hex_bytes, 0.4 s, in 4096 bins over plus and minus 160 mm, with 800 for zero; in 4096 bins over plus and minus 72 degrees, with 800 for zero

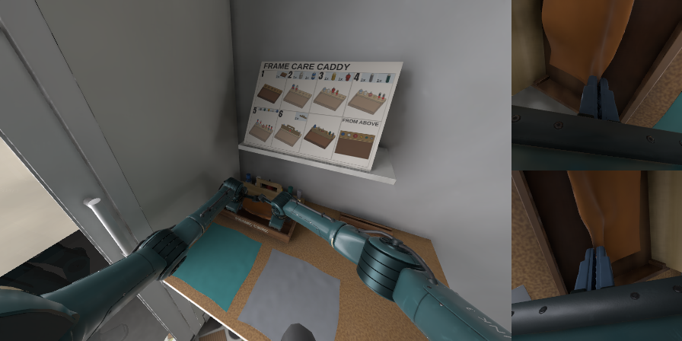R 96 581 500, 3 90 43, 41 -41 82, 2. L -76 580 585, 3 90 44, -42 41 -81, 2. Base. Head 12 33. Camera 628, 0 54 84, 100 0 0

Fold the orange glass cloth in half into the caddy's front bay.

7F778883B84380580DFFF80F8758457BB7FF80CFE0800800800800800
